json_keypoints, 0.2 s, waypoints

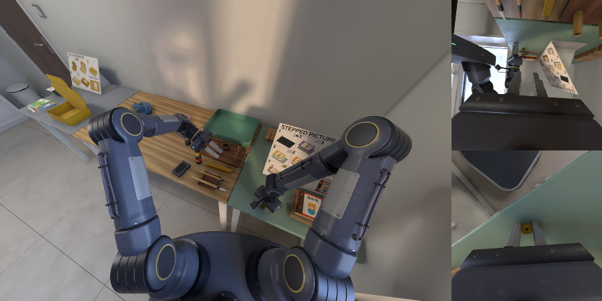R 328 -160 775, 0 0 -100, 73 68 0, 24. L 494 73 964, -32 -80 -50, 93 -38 0, 24. Base. Head 4 50. Camera 50 6 1518, 64 5 -77, 7 -100 0
{"right": {"points": [327.7, -160.1, 894.8, 311.6, -174.7, 774.7, 343.9, -144.8, 774.8]}, "left": {"points": [532.6, 169.6, 1024.3, 514.0, 64.9, 964.4, 473.5, 81.4, 964.3]}, "base": [0.0, 0.0, 0.000], "head": [0.071, 0.872]}

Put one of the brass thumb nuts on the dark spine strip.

{"right": {"points": [327.6, -160.1, 895.0, 320.3, -166.5, 775.0, 335.0, -153.0, 775.0]}, "left": {"points": [532.5, 169.4, 1024.4, 513.8, 64.7, 964.5, 473.3, 81.2, 964.3]}, "base": [0.1, 0.1, -0.001]}
